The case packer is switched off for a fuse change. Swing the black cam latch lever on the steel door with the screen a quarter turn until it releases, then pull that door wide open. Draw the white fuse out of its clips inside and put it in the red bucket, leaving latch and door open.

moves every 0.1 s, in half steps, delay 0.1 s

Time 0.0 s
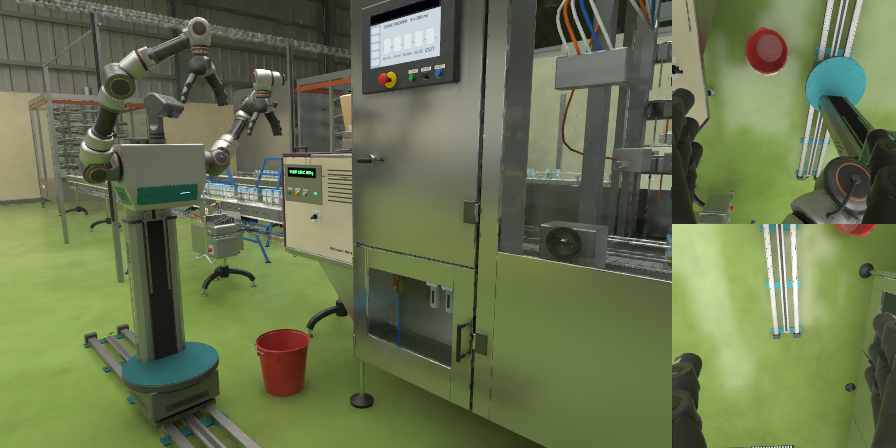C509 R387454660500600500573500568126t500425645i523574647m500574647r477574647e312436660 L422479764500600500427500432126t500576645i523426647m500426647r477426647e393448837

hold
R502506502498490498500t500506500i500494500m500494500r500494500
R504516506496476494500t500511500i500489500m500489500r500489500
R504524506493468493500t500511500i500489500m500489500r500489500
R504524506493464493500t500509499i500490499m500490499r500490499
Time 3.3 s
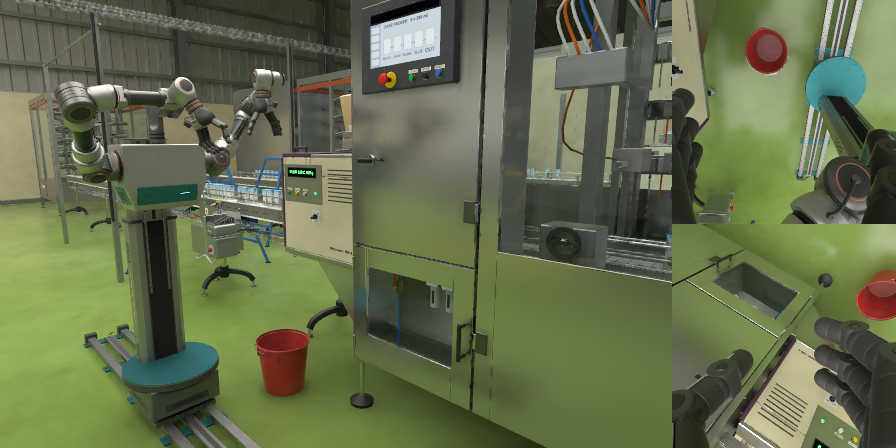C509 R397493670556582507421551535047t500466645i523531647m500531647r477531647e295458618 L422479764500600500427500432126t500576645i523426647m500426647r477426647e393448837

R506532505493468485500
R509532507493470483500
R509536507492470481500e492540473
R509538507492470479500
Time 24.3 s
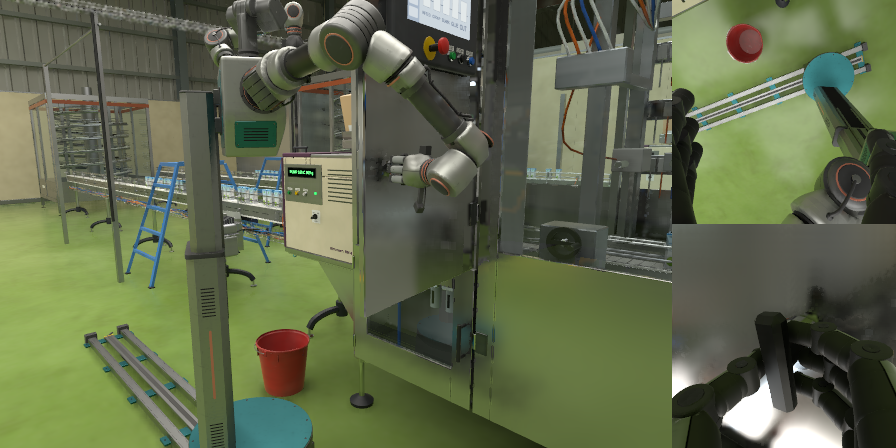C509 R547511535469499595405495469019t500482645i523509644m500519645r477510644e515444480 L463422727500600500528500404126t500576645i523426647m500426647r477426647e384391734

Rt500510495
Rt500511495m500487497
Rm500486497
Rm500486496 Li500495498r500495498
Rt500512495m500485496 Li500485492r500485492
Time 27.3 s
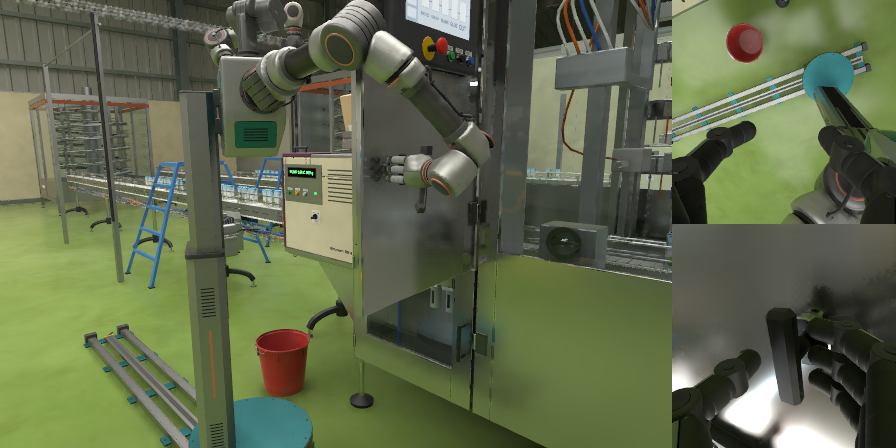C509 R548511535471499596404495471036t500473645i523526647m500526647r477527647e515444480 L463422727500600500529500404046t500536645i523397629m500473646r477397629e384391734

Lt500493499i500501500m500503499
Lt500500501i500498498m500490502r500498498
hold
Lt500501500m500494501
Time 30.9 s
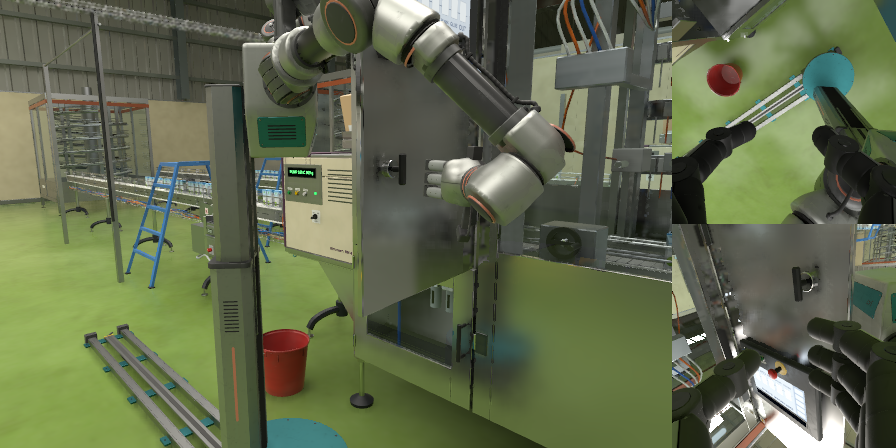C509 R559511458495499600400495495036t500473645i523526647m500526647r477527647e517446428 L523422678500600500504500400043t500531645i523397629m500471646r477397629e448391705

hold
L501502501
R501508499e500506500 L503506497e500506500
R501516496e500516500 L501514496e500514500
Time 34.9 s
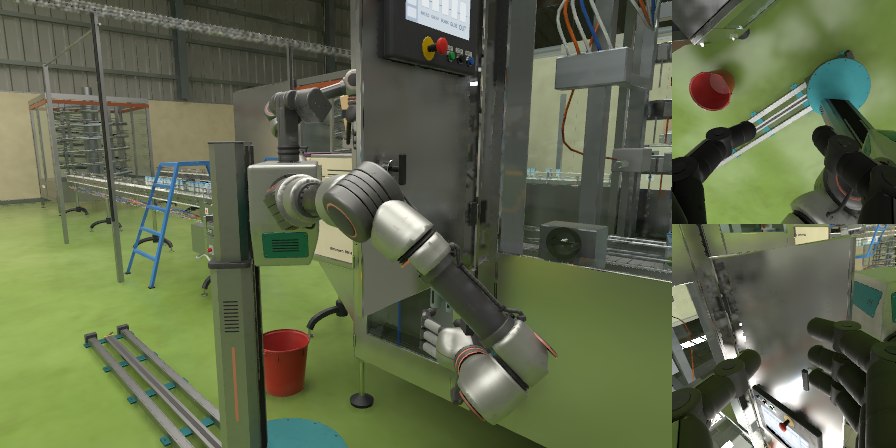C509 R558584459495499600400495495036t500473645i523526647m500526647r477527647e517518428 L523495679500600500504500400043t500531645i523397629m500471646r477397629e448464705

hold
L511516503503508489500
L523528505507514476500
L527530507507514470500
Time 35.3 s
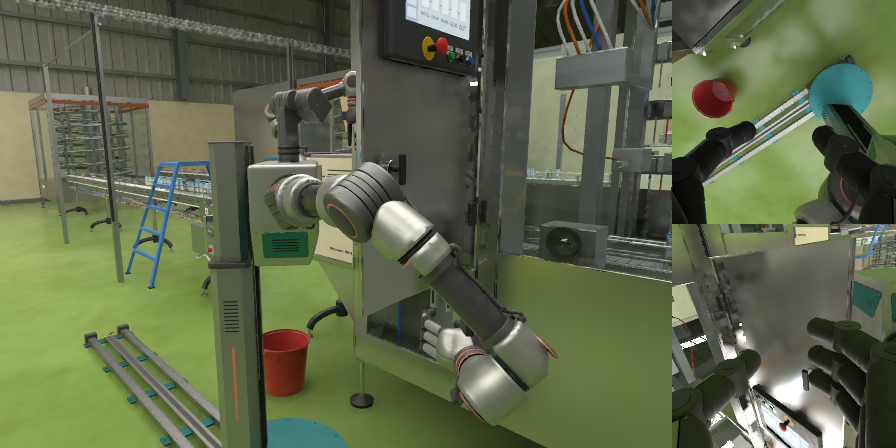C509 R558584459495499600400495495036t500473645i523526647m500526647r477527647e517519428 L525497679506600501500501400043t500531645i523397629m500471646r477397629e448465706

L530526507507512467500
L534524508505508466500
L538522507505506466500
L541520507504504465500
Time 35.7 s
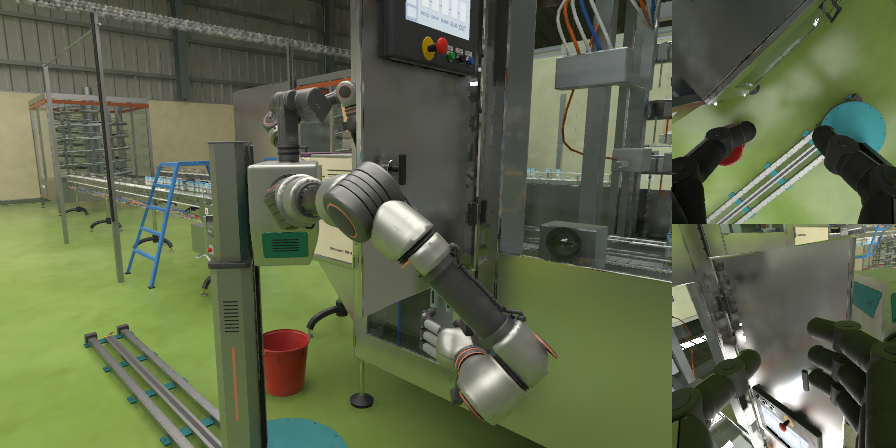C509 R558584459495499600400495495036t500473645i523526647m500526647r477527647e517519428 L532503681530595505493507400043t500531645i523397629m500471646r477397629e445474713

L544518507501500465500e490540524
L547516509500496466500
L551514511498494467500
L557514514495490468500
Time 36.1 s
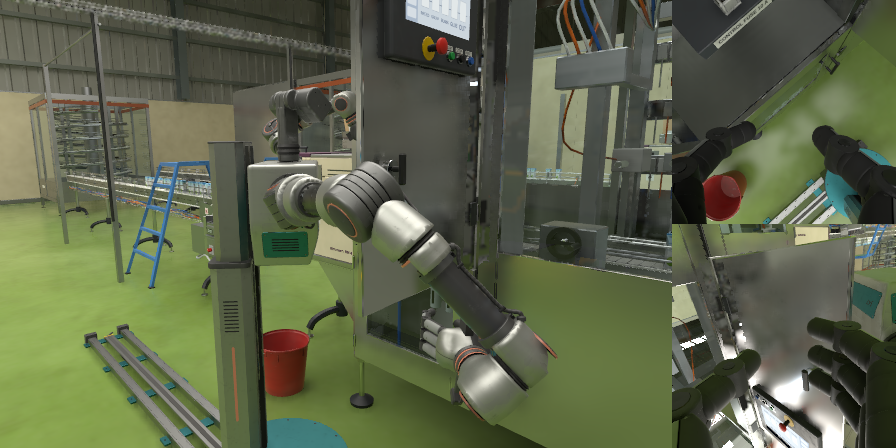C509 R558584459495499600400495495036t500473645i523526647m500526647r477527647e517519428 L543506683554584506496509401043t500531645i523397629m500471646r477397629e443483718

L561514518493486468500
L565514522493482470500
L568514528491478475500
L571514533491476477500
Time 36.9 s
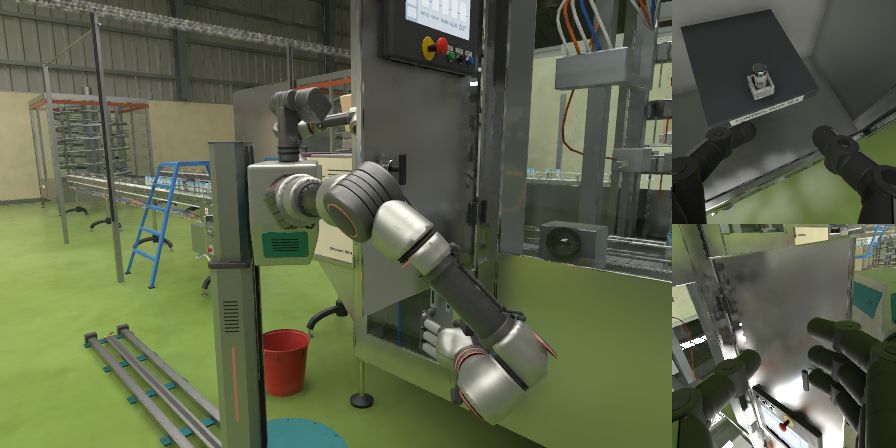C509 R558584459495499600400495495036t500473645i523526647m500526647r477527647e517519428 L573512696576561522530497405043t500531645i523397629m500471646r477397629e453482721

L563518556508470491500
L539512535507480496500e542460474
L513504513e515480484
L500498503501498499500
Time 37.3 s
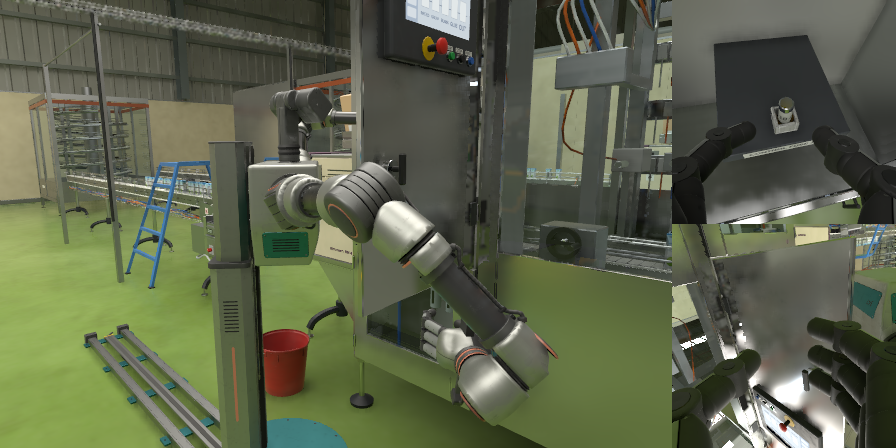C509 R559584459495499600400495495036t500473645i523526647m500526647r477527647e517519428 L584516705573557538546500411043t500531645i523397629m500471646r477397629e465471715

hold
L501506501t500498500m500502500
L517534505i500501501m500504500
L533560510t500490498i500504504m500516496r500504504
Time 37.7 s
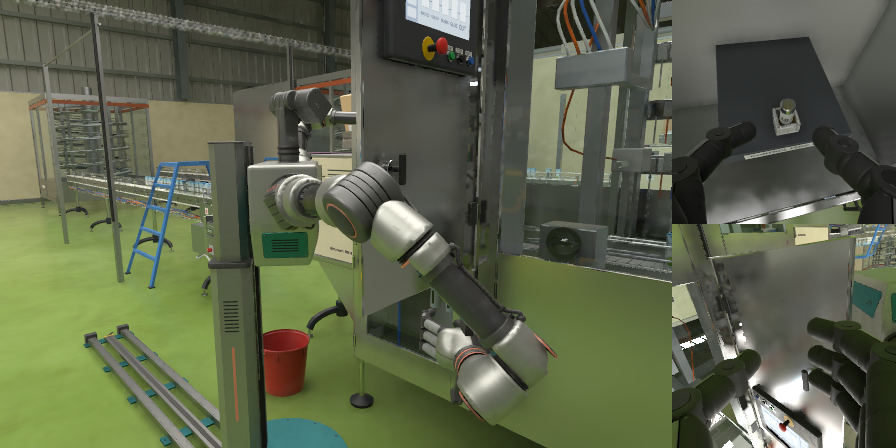C509 R558584459495499600400495495036t500473645i523526647m500526647r477527647e517519428 L584516706574556538546500411042t500531645i523397629m500471646r477397629e465470715

L541568512t500499500i500500501m500501500r500500501
L543562514t500491498i500503502m500511497r500503502
L538552515t500501501i500499499m500494502r500499499
L536544515i500497497r500497497
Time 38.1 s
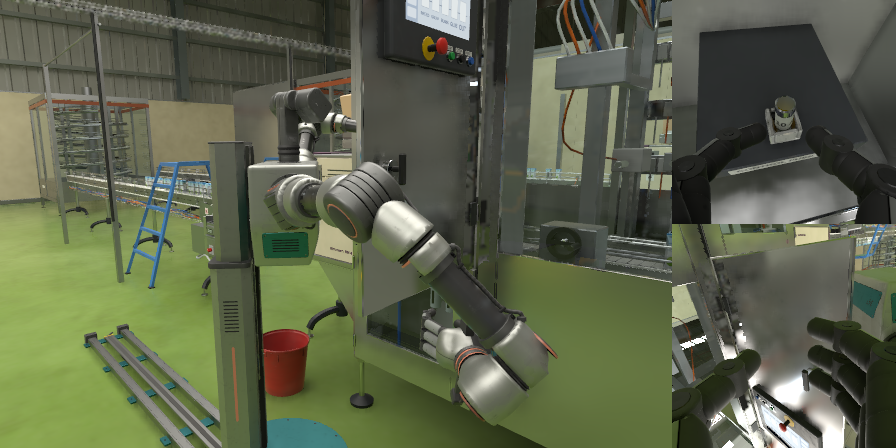C509 R558584459495499600400495495036t500473645i523526647m500526647r477527647e517519428 L593530709573556538546500411026t500525644i523401632m500481644r477401632e476472717

L533534515i500496496r500496496
L528528514i500496496r500496496
L523520511i500497498r500497497
L517516508i500498498r500498498
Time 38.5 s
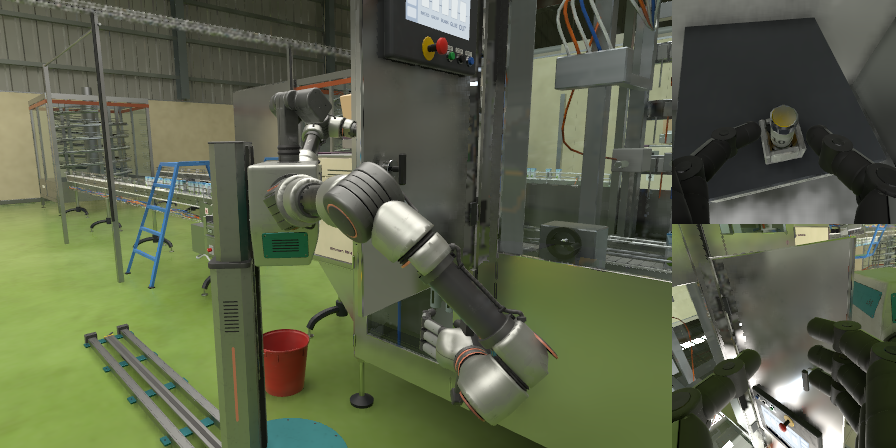C509 R558584459495499600400495495036t500473645i523526647m500526647r477527647e517519428 L600538712573556538546500411035t500527645i523401632m500474646r477401632e484475718

L509510506i500497497
hold
L500500500
Lt500497500m500503500r500496496
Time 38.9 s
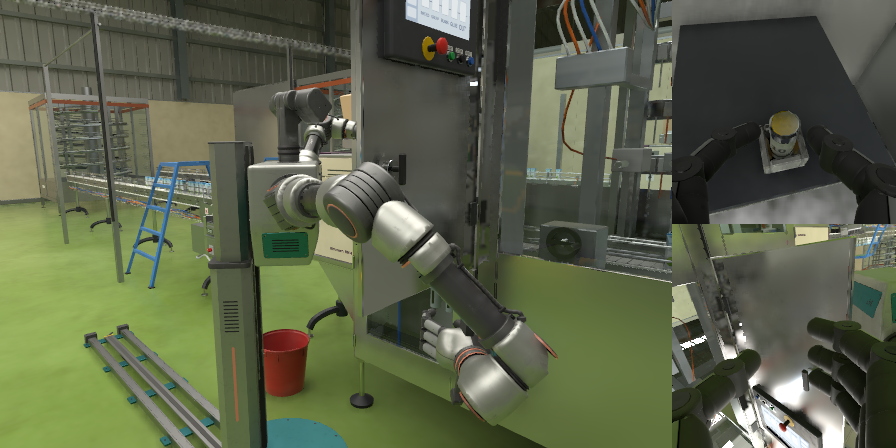C509 R558584459495499600400495495036t500473645i523526647m500526647r477527647e517519428 L602539713573556538546500411035t500527645i523397629m500474646r477402633e487476718

Lt500495500m500505500
hold
Lt500495500m500505500
Lt500495500m500505500
Lt500495500m500505500
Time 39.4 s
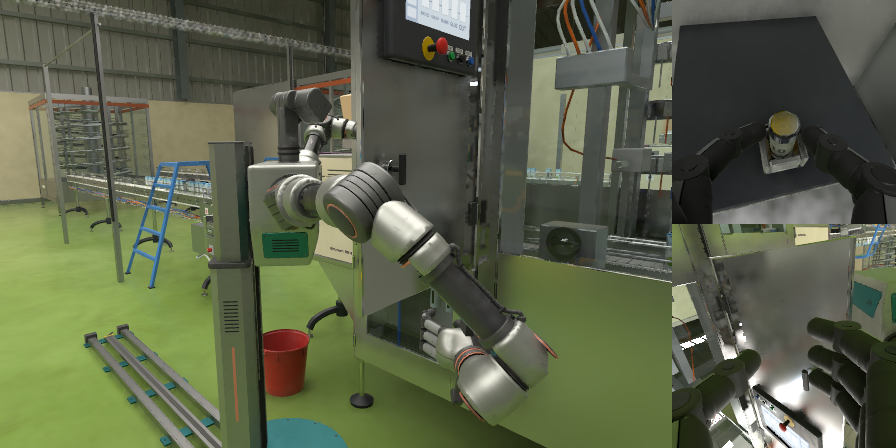C509 R558584459495499600400495495036t500473645i523526647m500526647r477527647e517519428 L602539713573556538546500411025t500522645i523397629m500479646r477402633e487476718

Lt500495500m500505500
Lt500495500m500502500
Lt500496498i500501501m500507497
Lt500486494i500505504m500523489r500498498
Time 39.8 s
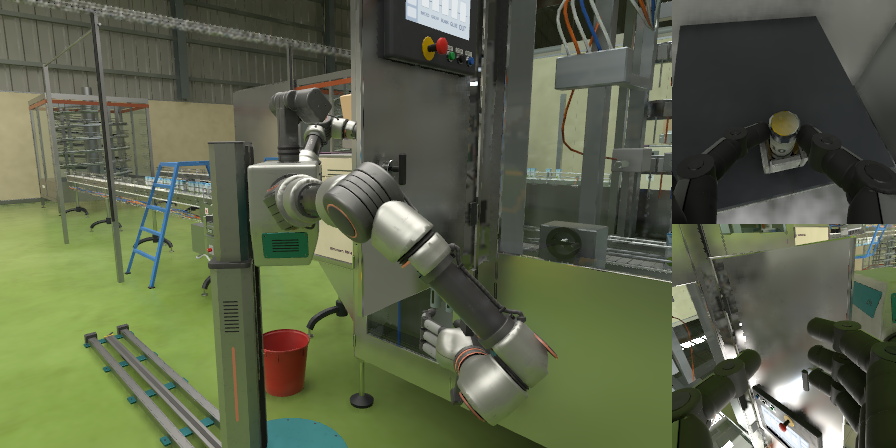C509 R558584459495499600400495495036t500473645i523526647m500526647r477527647e517519428 L602539713573556538546500411018t500518645i523397629m500482647r477402633e487476718

Lt500477488i500506505m500536479r500501501
Lt500474486i500506505m500539476r500504503
Li500506505m500538477r500505504
Lt500475487i500506505r500505504
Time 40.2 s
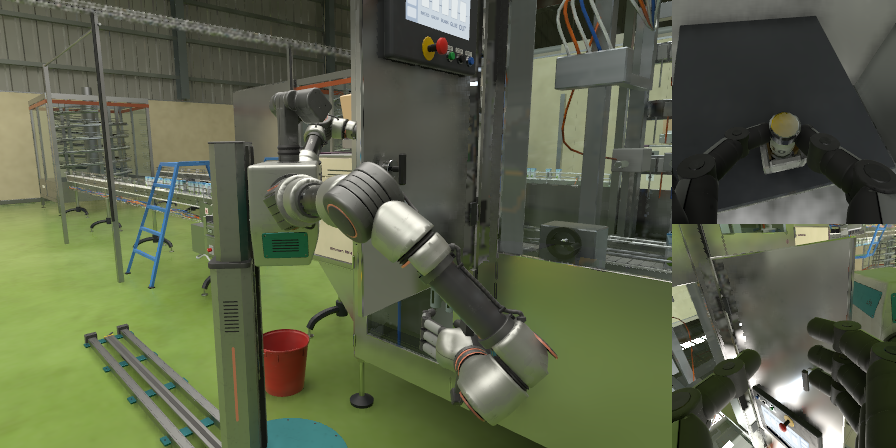C509 R558584459495499600400495495036t500473645i523526647m500526647r477527647e517519428 L602539713573556538546500411014t500516644i523402633m500485646r477404635e487476718

Li500507505r500505504
Li500507504r500503502
Li500507504
Li500507504
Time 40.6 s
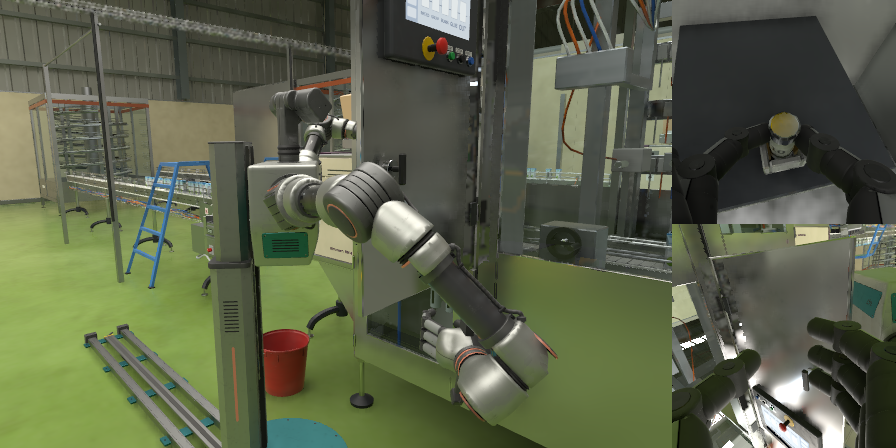C509 R558584459495499600400495495036t500473645i523526647m500526647r477527647e517519428 L602539713573556538546500411014t500516644i523410639m500484646r477411640e487476718

L500496500i500507504r500499499
L500490500
L500480500
L499474499i500503501r500497498
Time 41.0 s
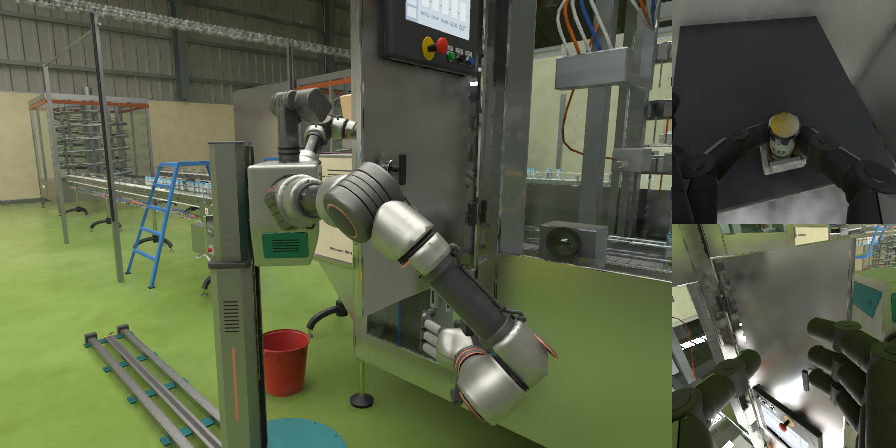C509 R558584459495499600400495495036t500473645i523526647m500526647r477527647e517519428 L602539713573556538546500411014t500516644i523418643m500484646r477414642e487476718

L499474499
L499470499
L500466500i500502501
L500462500
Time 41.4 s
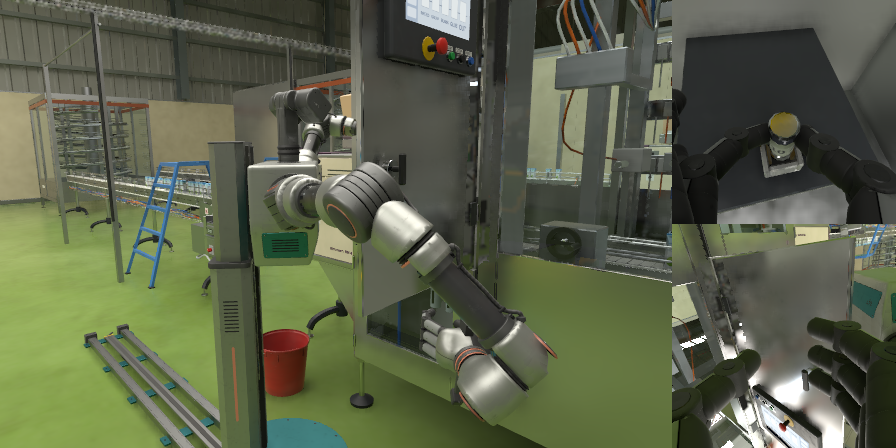C509 R558584459495499600400495495036t500473645i523526647m500526647r477527647e517519428 L602533713573556538546500411014t500516644i523421645m500484646r477415642e485474717

L500460500e490484490
L500474500
hold
L500500500
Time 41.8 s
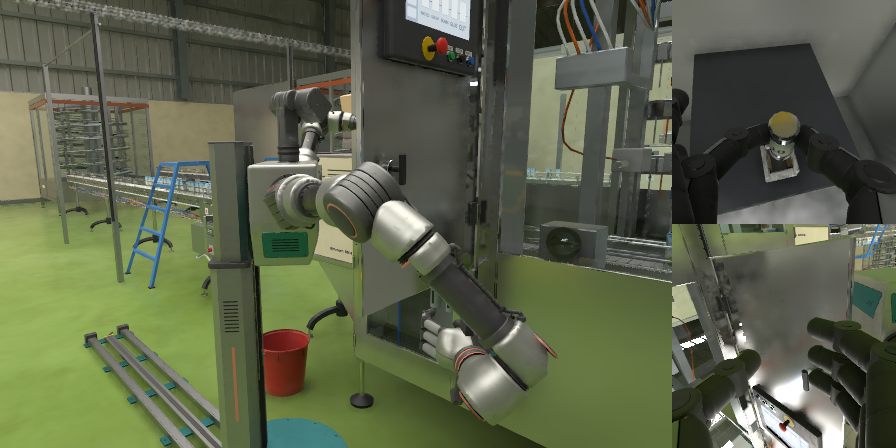C509 R558584459495499600400495495036t500473645i523526647m500526647r477527647e517519428 L602525713573556538546500411014t500516644i523423645m500484646r477414642e483471715

hold
L493500496499498501500
L463504472490492507500
L433508448483486514500
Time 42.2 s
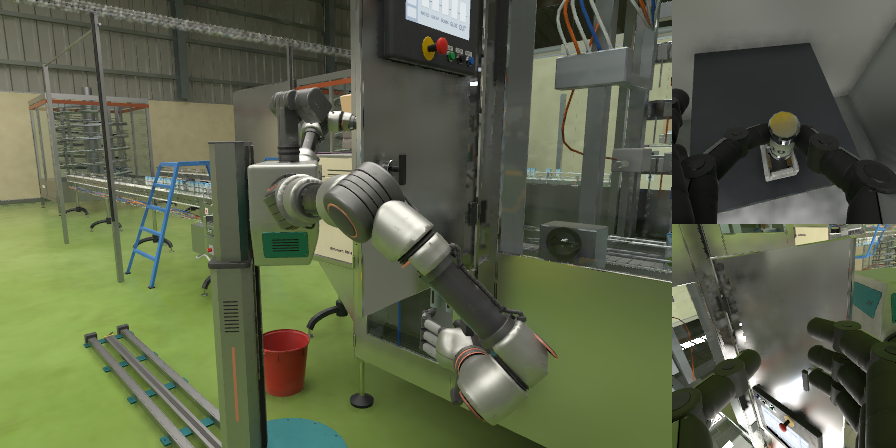C509 R558584459495499600400495495036t500473645i523526647m500526647r477527647e517519428 L601526712573557538547500412014t500516644i523423645m500484646r477414642e483471715

L416516440482486521500
L413526443482486524500
L415534447483488526500
L416540451486490528500
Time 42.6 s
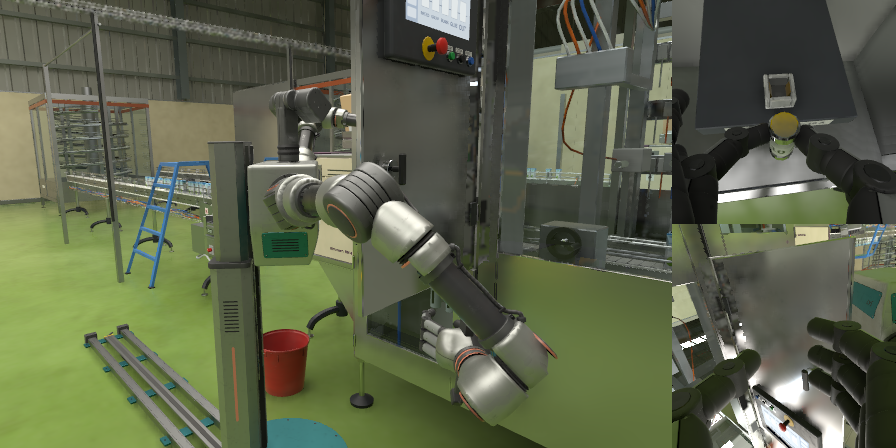C509 R558584459495499600400495495036t500473645i523526647m500526647r477527647e517519428 L585529701561570537556496417014t500516644i523423645m500484646r477414642e477468713

L416546457488494530500
L416550460489496531500
L419558463490500533500
L423566467490506533500
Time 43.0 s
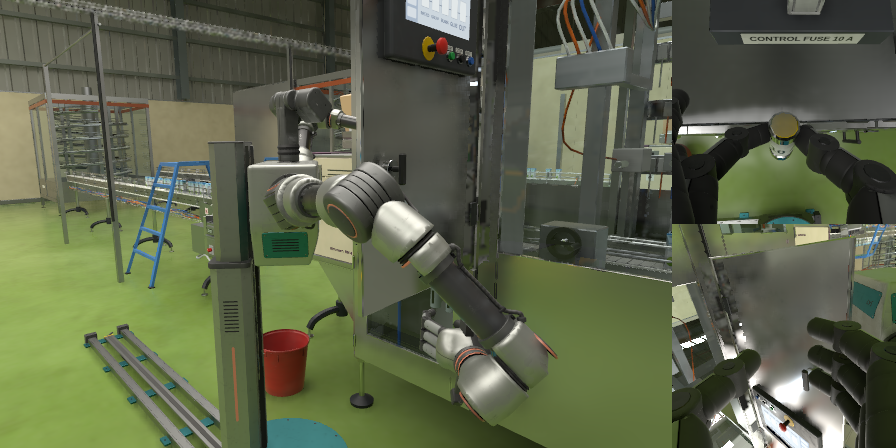C509 R558584459495499600400495495036t500473645i523526647m500526647r477527647e517519428 L566539691543584533561500421014t500516644i523423645m500484646r477414642e473467713

L430574471488510533500
L436580474488516533500
L447588479489520528500
L459596482488522524500e524546532
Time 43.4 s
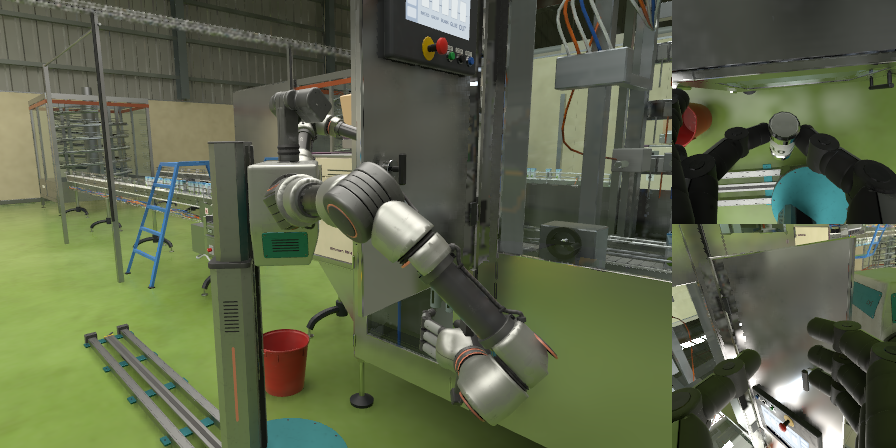C509 R558584459495499600400495495036t500473645i523526647m500526647r477527647e517519428 L550555684524594524553508416014t500516644i523423645m500484646r477414642e474473717

L467600485485524519500e522558535
L473602488482522513500e517568539
L477604492483518509500e516572538
L480606495483514506500e512574534
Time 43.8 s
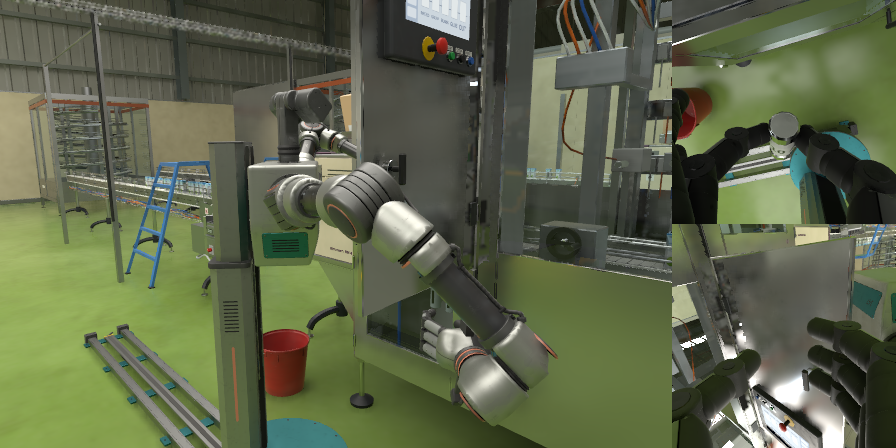C509 R558584459495499600400495495036t500473645i523526647m500526647r477527647e517519428 L542577680513599510537505407014t500516644i523423645m500484646r477414642e478485725

L480604497483510503500
L477602500487506502500
L472602503490502502500
L465600507492498500500
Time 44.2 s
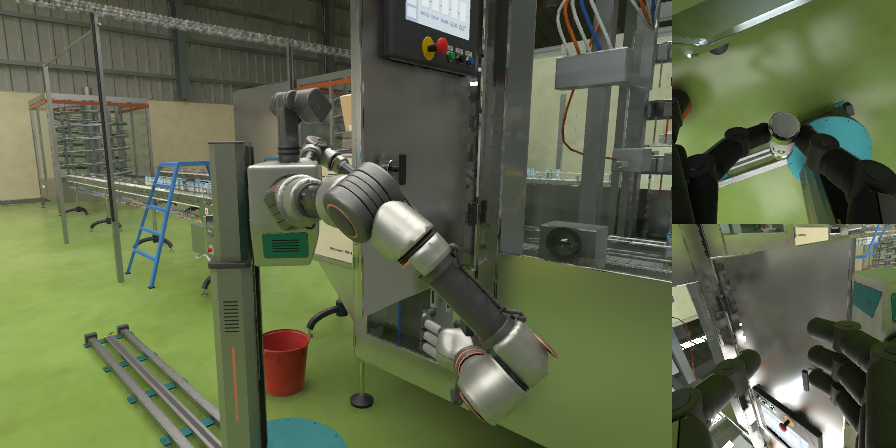C509 R558584459495499600400495495036t500473645i523526647m500526647r477527647e517519428 L537601679510599497529494405014t500516644i523423645m500484646r477414642e480502732

L459596510494494500500
L453594513499494501500
L446590517501494504500
L439584519503492506500
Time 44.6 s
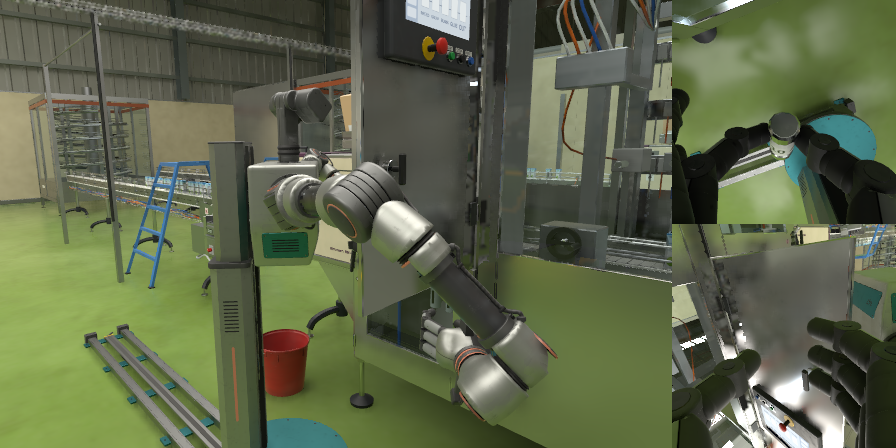C509 R558584459495499600400495495036t500473645i523526647m500526647r477527647e517519428 L528623681509599493532490406014t500516644i523423645m500484646r477414642e479515735

L432580520506490506500
L428574522507490507500
L422568522509492508500
L425558522510492510500
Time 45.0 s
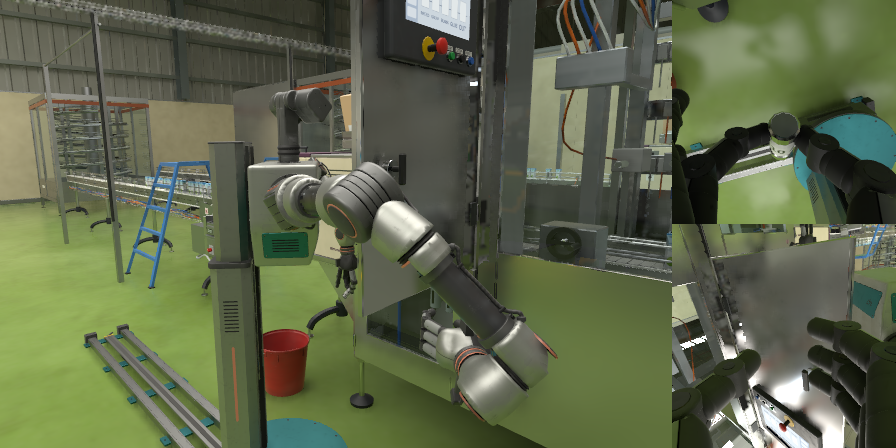C509 R558584459495499600400495495036t500473645i523526647m500526647r477527647e517519428 L514641686505600496538494408014t500516644i523423645m500484646r477414642e477524736

L453534513
L484510504503498503500
hold
hold
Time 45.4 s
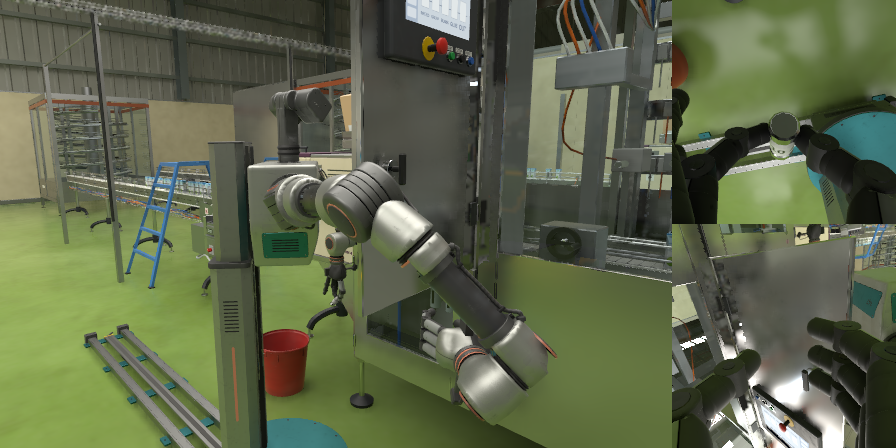C509 R558584459495499600400495495036t500473645i523526647m500526647r477527647e517519428 L503649689501600501542500409014t500516644i523423645m500484646r477414642e476528736

hold
hold
B499502500
B496506499
L500500500 B490512498
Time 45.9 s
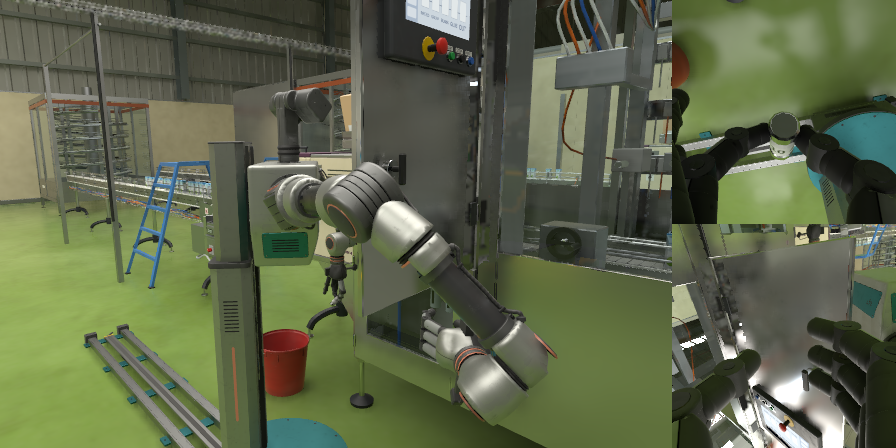C509 R558584459495499600400495495036t500473645i523526647m500526647r477527647e517519428 L503649689501600501542501409014t500516644i523423645m500484646r477414642e475528736

B484518498
B479525497
B474530496
B470535496
